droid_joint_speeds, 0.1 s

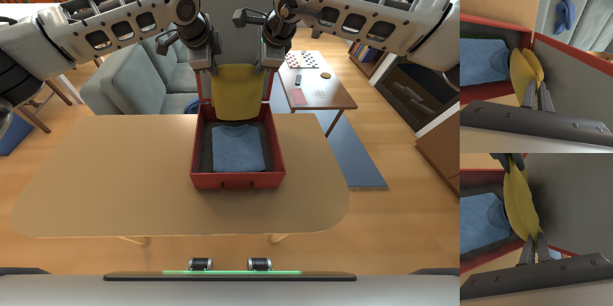R joints 93 28 -87 84 -108 71 -33, 599 -81 259, 49 16 -86, 87 0 50, 7. L joints 88 24 -80 84 68 -73 -32, 592 47 260, 49 -20 -85, 87 0 50, 7. Torso joints 429. Base. Head 0 54. Camera 113 0 512, 58 0 -81, 0 -100 0

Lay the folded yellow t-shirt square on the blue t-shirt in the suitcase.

[-0.11, 0.07, -0.07, 0.18, -0.13, -0.09, 0.15, 0.95, -0.14, 0.07, -0.05, 0.18, -0.14, 0.07, 0.13, 0.96, 0.001, 0.000, 0.000, 0.00, 0.00, 0.00]
